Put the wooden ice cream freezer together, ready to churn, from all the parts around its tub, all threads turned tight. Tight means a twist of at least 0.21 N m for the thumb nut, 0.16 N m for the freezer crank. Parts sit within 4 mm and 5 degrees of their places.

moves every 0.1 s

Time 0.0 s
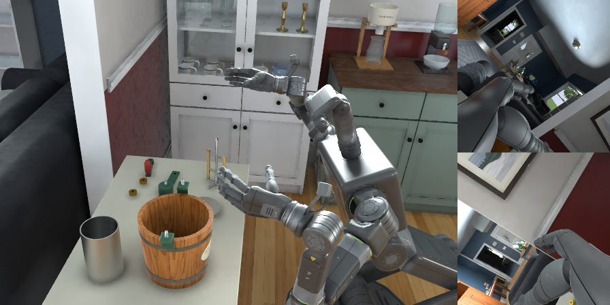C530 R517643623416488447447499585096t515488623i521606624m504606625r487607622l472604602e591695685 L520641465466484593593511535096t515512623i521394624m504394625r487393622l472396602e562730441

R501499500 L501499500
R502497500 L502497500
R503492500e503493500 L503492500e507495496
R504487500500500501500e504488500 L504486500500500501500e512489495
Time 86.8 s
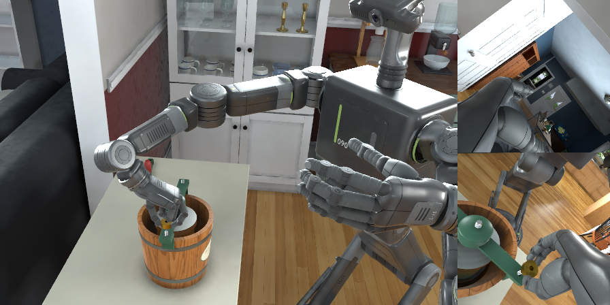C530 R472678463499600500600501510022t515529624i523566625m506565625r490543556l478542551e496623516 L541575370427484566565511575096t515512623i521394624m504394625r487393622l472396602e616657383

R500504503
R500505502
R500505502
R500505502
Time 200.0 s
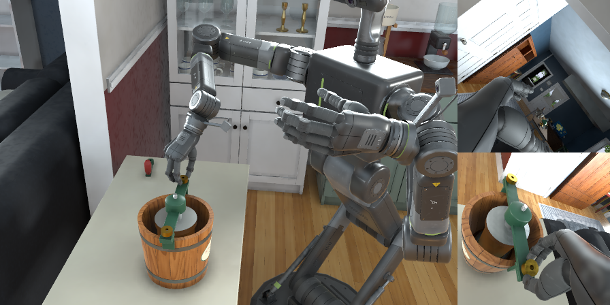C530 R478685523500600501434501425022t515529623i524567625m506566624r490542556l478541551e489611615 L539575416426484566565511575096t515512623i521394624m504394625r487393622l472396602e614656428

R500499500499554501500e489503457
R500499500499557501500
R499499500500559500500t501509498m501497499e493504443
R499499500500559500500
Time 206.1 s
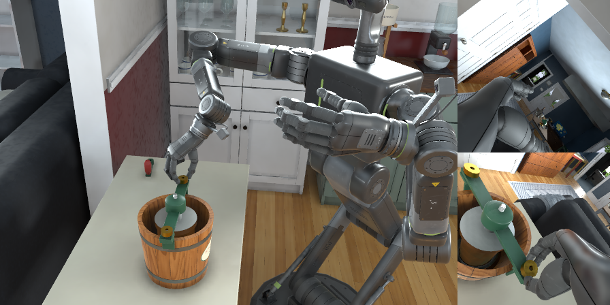C530 R478684523500600500407500462021t512529624i524566625m507565625r490543556l478542551e488615608 L539574416426484566565511575096t515512623i521394624m504394625r487393622l472396602e614656428

R501499500500513500500t506511498
R501499500500505500500
Rt508511498m499494498
hold
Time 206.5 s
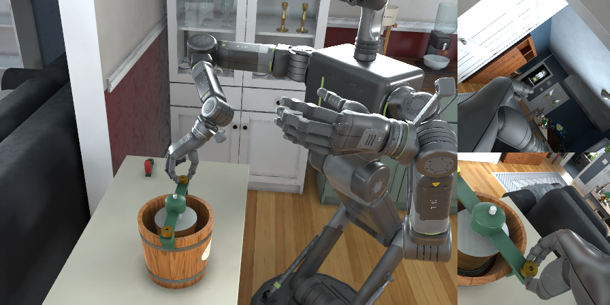C530 R478684523500600500404500473021t512529624i524565625m507565625r490543556l478542551e487616605 L539575416426484566565511575096t515512623i521394624m504394625r487393622l472396602e614656429

Rt507509498m499495498
Rt503504499i500498499m500498499
Rt500499500i500501500m501501500
R501499500500497500500t500499500
R501499500500493500500t501498500i500502500m500502500
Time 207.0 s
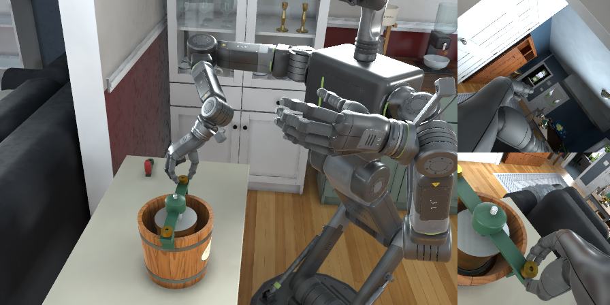C530 R478684523500600500404500470024t511527624i524566625m507566625r490543556l478542551e487616606 L538575416426484566565511575096t515512623i521394624m504394625r487393622l472396602e614656429

R501499501500494500500t501498500i500503500m500503500
Rt501496500i500505500m500505500r500500501
R501499501t502495500i500505500m500506500r500497503l500500503
Rt502496500r500498506l501498505
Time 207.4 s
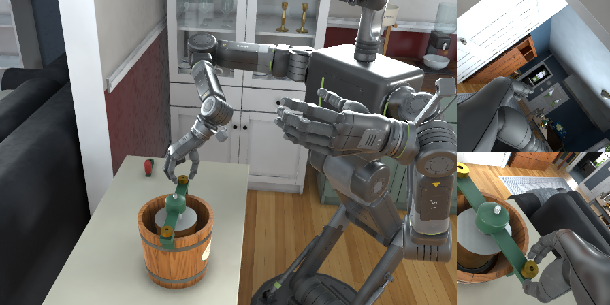C530 R478684523500600500406500467035t513522624i524572625m507572625r490541558l478542553e487616607 L539575416426484566565511575096t515512623i521394624m504394625r487393622l472396602e614656429

Rt502498500r500499504l501497506
Rt502506500i500495500m500495500r500500507l501498506
R501499501500500499500t501512500i500489500m500489500
Rt501511500i500488500m500488500
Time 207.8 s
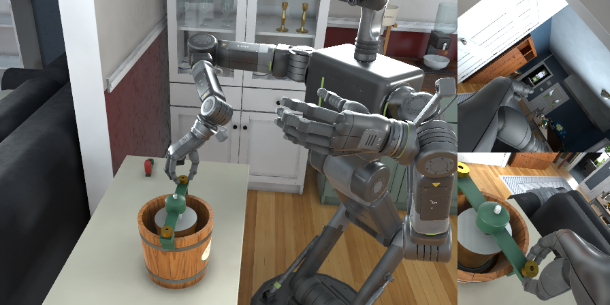C530 R478684523500600500406500467023t514527625i524566626m507566626r490540566l479539560e487616607 L539575416426484566565511575096t515512623i521394624m504394625r487393622l472396602e614656429

Rt501506499i499498499m500498499r500500501l500500499
R501500501t502518494i498494497m499494496r500500497l500500497
R502500501500501500500t504530488i498488495m499489494
R501500500t504531487i498485495m499486494r500500497l501500497
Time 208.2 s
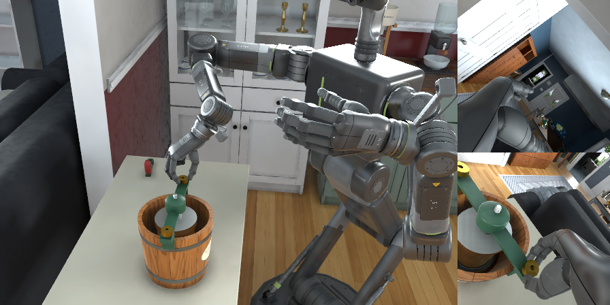C530 R478685523501600500405501468021t515530624i524566625m506566625r490540563l479539557e487616607 L539575416426484566565511575096t515512623i521394624m504394625r487393622l472396602e614656429

R500499500t504531487i498483494m499484493r500500497
Rr500500497l501501498
Rr500500497l500501498
R500499501500502500500r500500497l500500498
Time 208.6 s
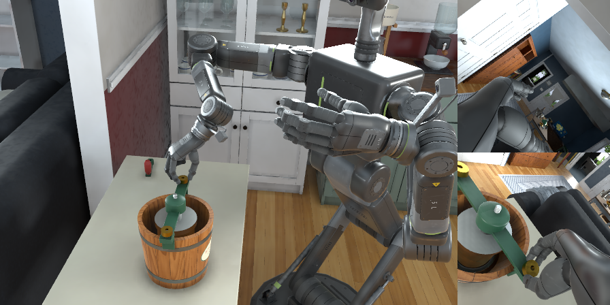C530 R478685523501600500405501468020t515530624i524565625m505566625r490540560l479540554e487616607 L539575416426484566565511575096t515512623i521394624m504394625r487393622l472396602e614656429

R500499501500506500500i497484495l500500498
R500499501500510500500r500501498l500501498
R500499501500511500500t503530488i498485495m500485494e498498489
R500499501500512501500r500501498l500501499
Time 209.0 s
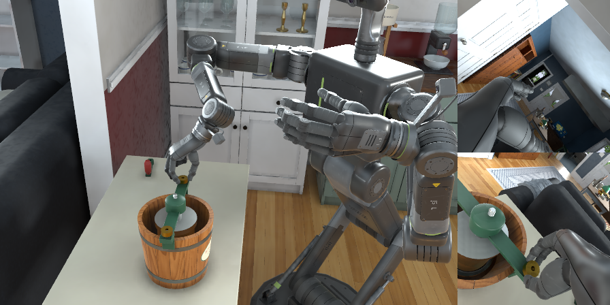C530 R478685522501600500402501480020t513530624i524564625m506566625r490541558l479541552e487616603 L539575416426484566565511575096t515512623i521394624m504394625r487393622l472396602e614656428

R500499502500512501500t505531487i498485495m500484494r499501499l500501499
R500499502500512500500m500484493r499501499
R500499502500512500500m499483493r499501499
R500499502500512500500
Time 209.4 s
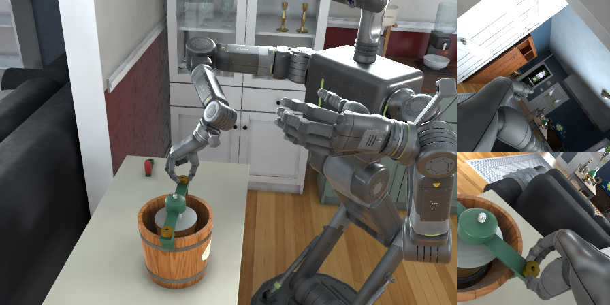C530 R478685522500600500400500497019t511530624i524563625m506567625r490542556l478542551e486616599 L539575415426484566565511575096t515512623i521394624m504394625r487393622l472396602e614656428

R501499502500512500500
R500499503500512500500t509531487i497487496r500501500
R501499503500512500500
R501499503500512499500
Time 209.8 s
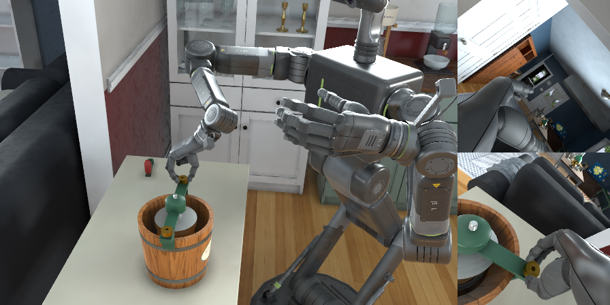C530 R478684522500600500401500513019t511530624i524563625m506567625r490543556l478542551e486617595 L539575415426484566565511575096t515512623i521394624m504394625r487393622l472396602e614656428

R501499503500512499500e500499488
R501499503501511500500t510531487i498487495m499482492
hold
hold
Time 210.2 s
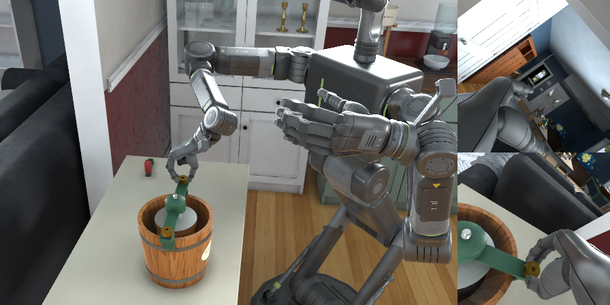C530 R478684522500600500403500524019t511531624i524562625m506567625r490543556l478542551e486617591 L539575415426484566565511575096t515512623i521394624m504394625r487393622l472396602e614656428

R501499504500501499500t511531487
hold
R501499502500500500500
hold
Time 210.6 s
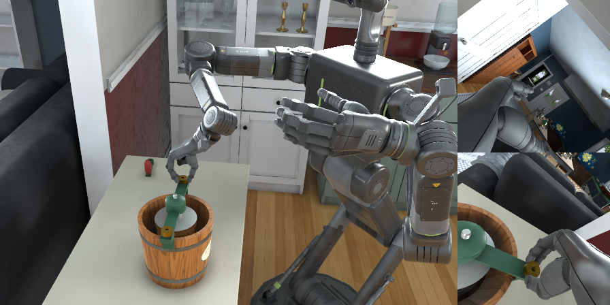C530 R478684522500600500403500524019t512530624i524562625m506567625r490543556l478542551e486617591 L539575415426484566565511575096t515512623i521394624m504394625r487393622l472396602e614656428

Rt511532486
hold
R500499501500500500500
hold
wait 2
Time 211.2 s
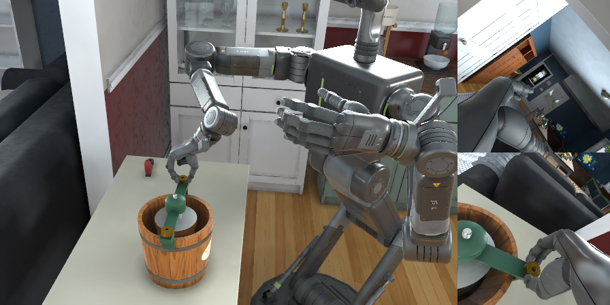C530 R478684521500600500403500523019t513531624i524562625m506567625r490543556l478542551e486617591 L539575416426484566565511575096t515512623i521394624m504394625r487393622l472396602e614656428

hold
Rt506518494i498493498m500489496
Rt500502500i500499500m500499500
Rt500499500i500501500m500501500
R501499502t500499500i500501500m500501500
Rt501499500i500502500m500502500
Rt501498500i500503500m500502500
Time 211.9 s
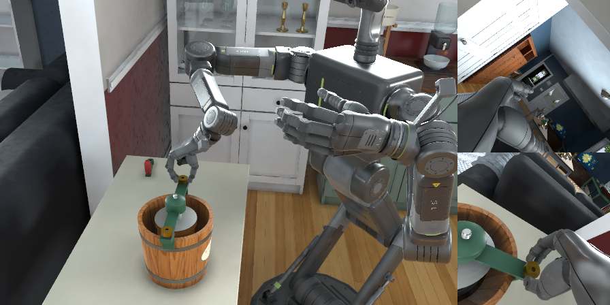C530 R478684522500600500403500523024t513528624i524564625m506569626r490543556l478542551e486617591 L539575416426484566565511575096t515512623i521394624m504394625r487393622l472396602e614656428

Rt501491500i500509500m500507500r500498502l500499501
Rt501492500i500510500r500499504l501498505
Rt501494500i500506500m500503499r500499503l500499503
Rt501498500r500499506l501498504
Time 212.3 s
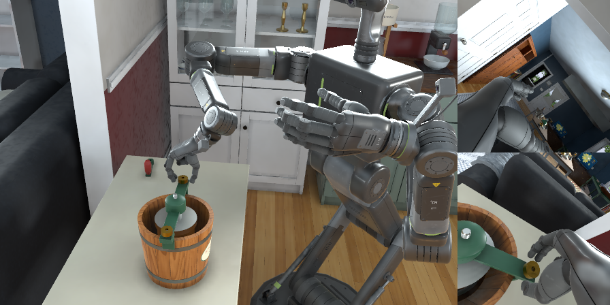C530 R478684522500600500403500523040t514520624i524574625m506575626r490541560l478540555e486617591 L539575416426484566565511575096t515512623i521394624m504394625r487393622l472396602e614656428

Rm500499500l501498503
Rr500500504l501499503
Rr500500502
Rr500500502l500500501
Rl500500501
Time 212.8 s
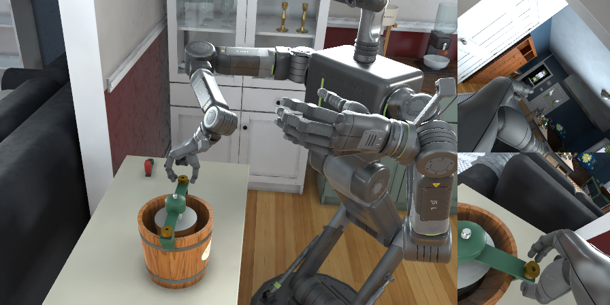C530 R478684522500600500403500523040t514519624i524574625m506575626r490540565l479539558e486617591 L539575416426484566565511575096t515512623i521394624m504394625r487393622l472396602e614656428

R500498501t501498500i500502500m500502500l500500501
R501489502500501499500
R501476504500502499500
R500463506499506499500
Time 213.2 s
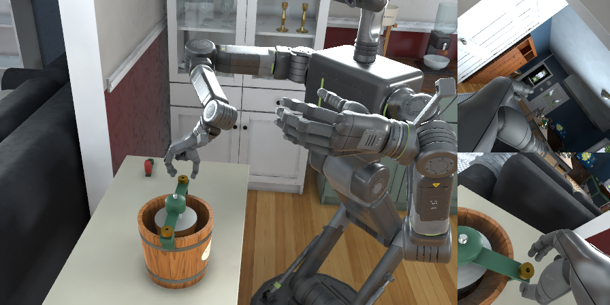C530 R478678522501600500403501525044t515517624i524576625m506576626r490540566l479539559e486616592 L539575416426484566565511575096t515512623i521394624m504394625r487393622l472396602e614656428

R497458510499510499500
R492476524500514499500e502487517
R487500540500515498500
R484516550500515498500
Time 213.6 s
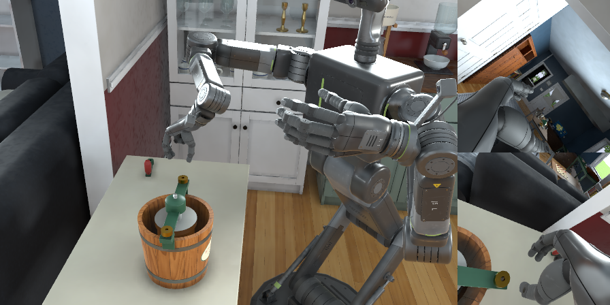C530 R474672533503600499410503543044t515517624i524576625m506576626r490540566l479539559e487611598 L539575415426484566565511575096t515512623i521394624m504394625r487393622l472396602e614656428

R483521553499515498500
R484521551499514499500
R485521550499514499500e510509538
R485521550500514499500e511507535
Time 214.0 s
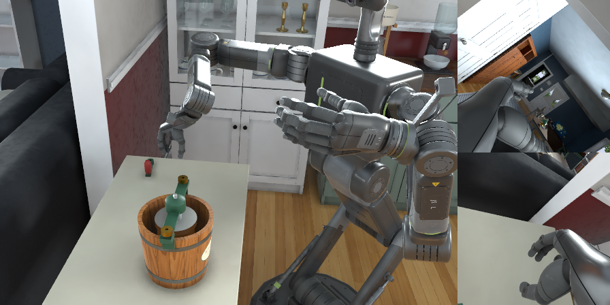C530 R466681554504600497421506561044t515517624i524576625m506576626r490540566l479539559e489616615 L539574416426484566565511575096t515512623i521394624m504394625r487393622l472396602e614656428

R484521550500514499500e512506533
R484522550499515499500
R484520550499515499500
R485521551499514499500
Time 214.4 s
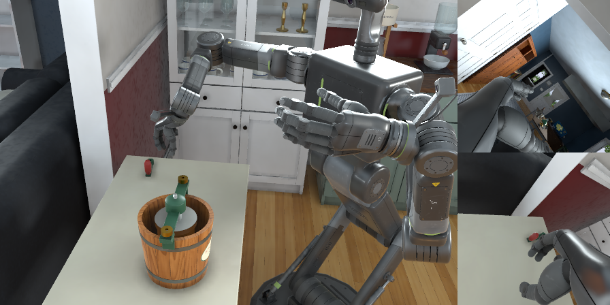C530 R459690574506600495435508576044t515517624i524576625m506576626r490540566l479539559e494620628 L538575416426484566565511575096t515512623i521394624m504394625r487393622l472396602e614656428

R485521551499514499500
R485520550499514500500
R484520549499514500500e513503519
R484521549499514500500e511502515
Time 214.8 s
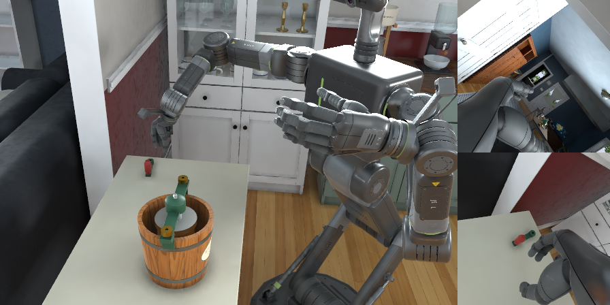C530 R452699594505600492451510587044t515517624i524576625m506576626r490540566l479539559e500622638 L539574416426484566565511575096t515512623i521394624m504394625r487393622l472396602e614656428

R485521550499515500500e509502512
R485521550499515500500
R485520550499514500500
R485519549499514500500
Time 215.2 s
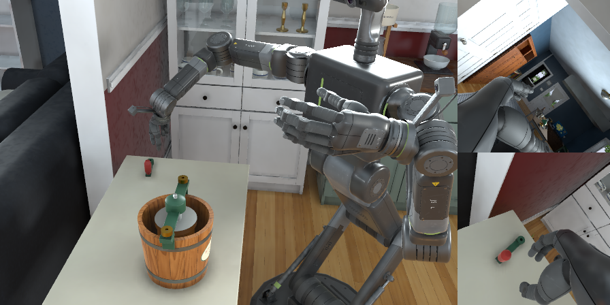C530 R444708614504599489470512595044t515517624i524576625m506576626r490540566l479539559e503624643 L538574416426484566565511575096t515512623i521394624m504394625r487393622l472396602e614656428

R485520549499514500500
R485520549499514500500
R485519547499514500500
R488516540499512500500
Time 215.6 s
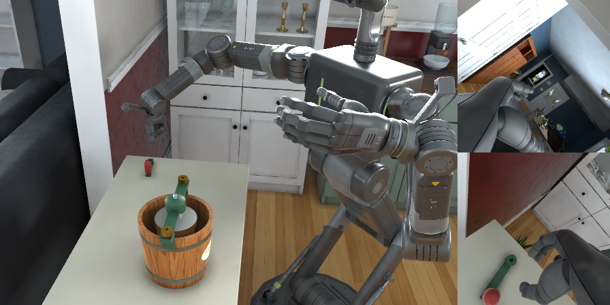C530 R437717633502599487490514599044t515517624i524576625m506576626r490540566l479539559e503627643 L538574416426484566565511575096t515512623i521394624m504394625r487393622l472396602e614656428

R491512531499509500500
R495506518500505501500
hold
hold
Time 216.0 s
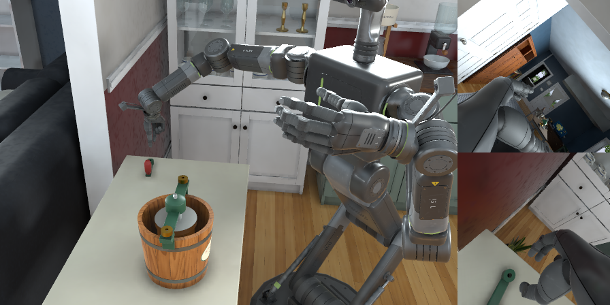C530 R435719640501599486496514599044t515517624i524576625m506577626r490540566l479539559e502629641 L538574416426484566565511575096t515512623i521394624m504394625r487393622l472396602e614656428

R501498499500500500500
hold
hold
R500507497
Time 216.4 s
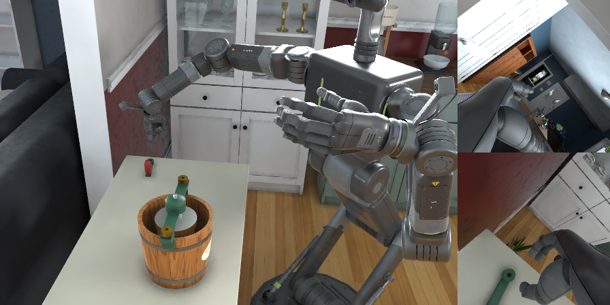C530 R435719639501599486496514599044t515517624i524576625m506577626r490540566l479539559e502629641 L538574416426484566565511575096t515512623i521394624m504394625r487393622l472396602e614656428

R498516495e493504488
R497526494500499501500
R496532494
R499533495
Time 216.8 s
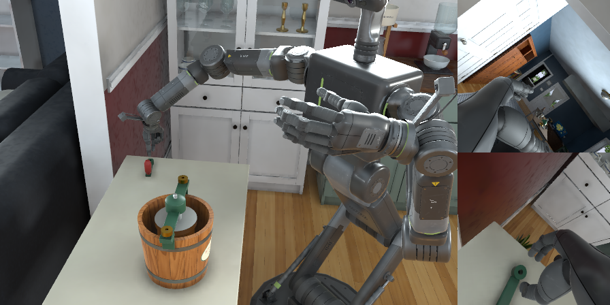C530 R434731637501599486495514599044t515517624i524576625m506577626r490540566l479539559e499634634 L538575416426484566565511575096t515512623i521394624m504394625r487393622l472396602e614656428

R500528496
R501521498
R501514499
R501506500
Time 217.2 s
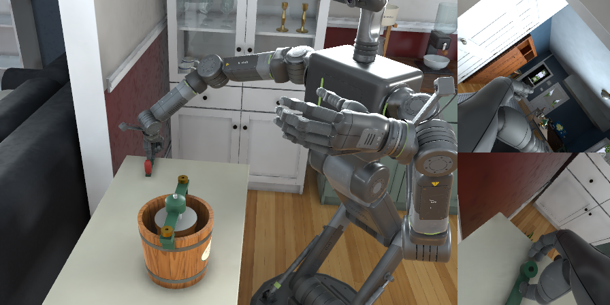C530 R433740636501599486495514599044t515517624i524576625m506577626r490540566l479539559e497640629 L538575416426484566565511575096t515512623i521394624m504394625r487393622l472396602e614656428

hold
R501499500
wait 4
R501499499
hold
hold
hold
Rt500506500i499495500m500494500
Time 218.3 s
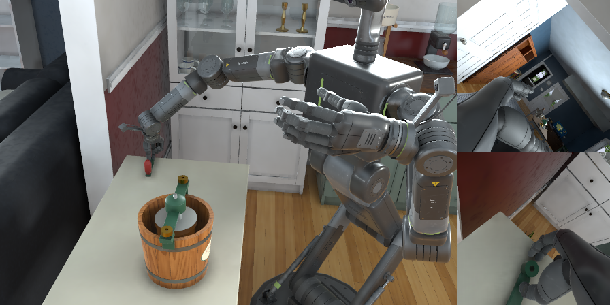C530 R434740636501599486495514599043t515517624i524576625m506576625r490540566l479539559e497641628 L538575416426484566565511575096t515512623i521394624m504394625r487393622l472396602e614656428

Rt500511500i499489500m500489500
Rt500512500i500489500m500488500
Rt500506500i500495500m500499500
Rt500504499i500500499m500499499r500500499
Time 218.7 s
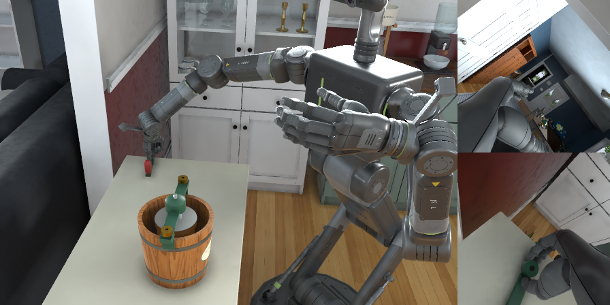C530 R433740636501599485495515599027t515525625i524567626m506568626r490540566l479539559e497641628 L539574416426484566565511575096t515512623i521394624m504394625r487393622l472396602e614656428

Rt501510497i499497498m500496497r500500497l501501498
R501500500501500500500t501515495i499494498m500493497
Rt501513496r500500497l501500497
Rt501513497i499493499m500492498r500500497l500500498
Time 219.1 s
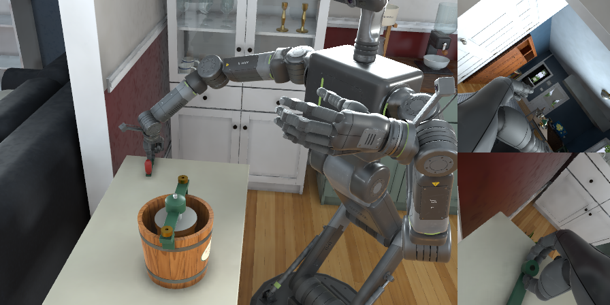C530 R434740636501599486495514599022t515530623i524567625m506567624r490540563l479539556e497641628 L538575416426484566565511575096t515512623i521394624m504394625r487393622l472396602e614656428

Rt501512497l500500498
Ri499492499r500500497l500500498
Rt501513496m499492497l500501498
Ri499493498r500501497l500501498
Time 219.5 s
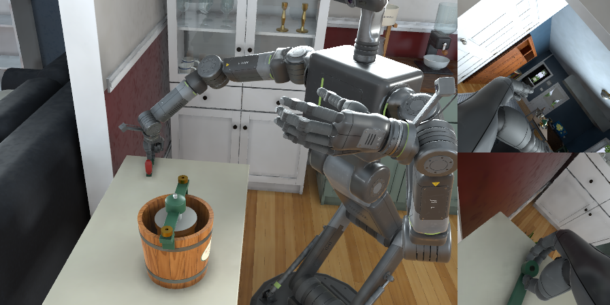C530 R434740636501599486495514599021t515529623i523565625m506566625r490540559l479540554e497641628 L539574416426484566565511575096t515512623i521394624m504394625r487393622l472396602e614656428

R501497500
R501487500t502514496r500501498l500501498
R500475499500499500500
R501461494500494500500
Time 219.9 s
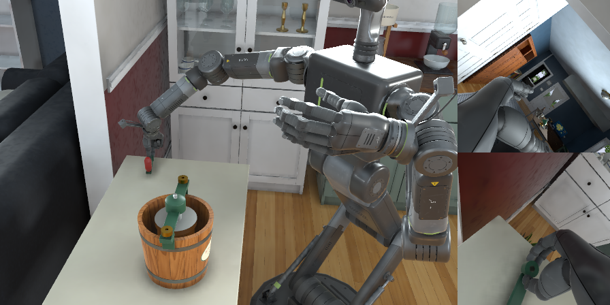C530 R433734636501599486493514599021t515529624i523565625m506565624r490541557l478541552e498638631 L538575416426484566565511575096t515512623i521394624m504394625r487393622l472396602e614656428

R504453487500488500500m500493498r500501499l500501499
R508457473499484500500
R512467459499483500500e508481515
R513473451500483500500r499501499e504486507
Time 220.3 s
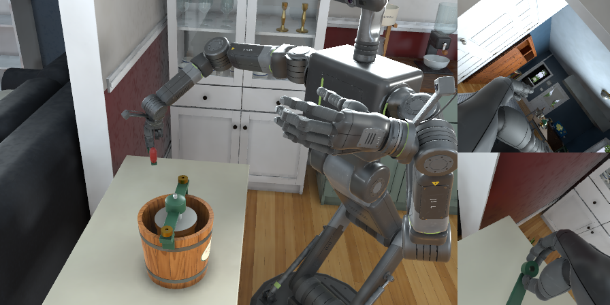C530 R437718624504599487472514595021t516529624i523565625m506565625r490542556l478542551e501628640 L539574416426484566565511575096t515512623i521394624m504394625r487393622l472396602e614656428

R513474450500484500500e501489503
R512474450499483500500
R513475451499483499500
R513474451499483499500
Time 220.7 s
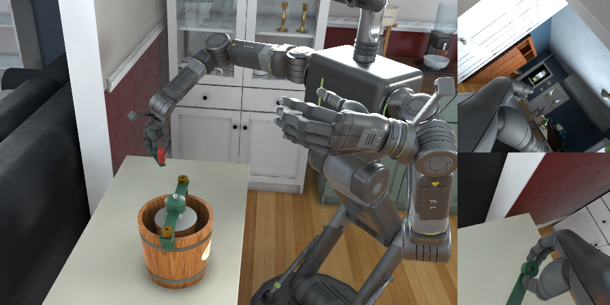C530 R443708604507599488450514586021t516529624i523565625m506565625r490543556l478542551e502624641 L538575416426484566565511575096t515512623i521394624m504394625r487393622l472396602e614656428

R514474451500483500500
R513473451500483500500
R513474451499484500500e490492486
R513474451499484499500
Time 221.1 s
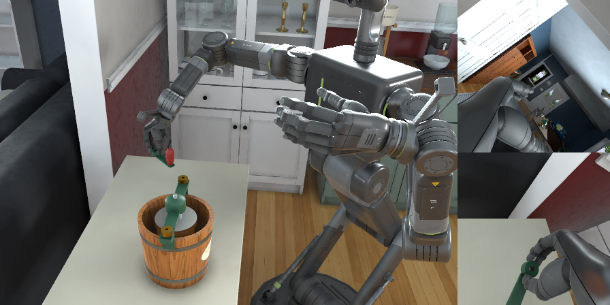C530 R449698584509599490432513572021t516529624i523565625m506565625r489543556l478542551e499622637 L538574416426484566565511575096t515512623i521394624m504394625r487393622l472396602e614656428

R513475451500483499500
R513475451500483500500
R513474451499483500500
R514473451499483499500e488491476
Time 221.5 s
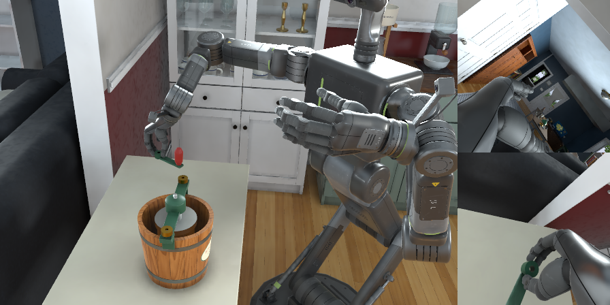C530 R454688564511599493416513553021t516529624i523565625m506565625r489543556l478542551e494619629 L538575416426484566565511575096t515512623i521394624m504394625r487393622l472396602e614656428

R514474451500483499500e488488475
R513474451500483500500e488488471
R513475451499484500500e489488470
R513473451499484500500t500514496
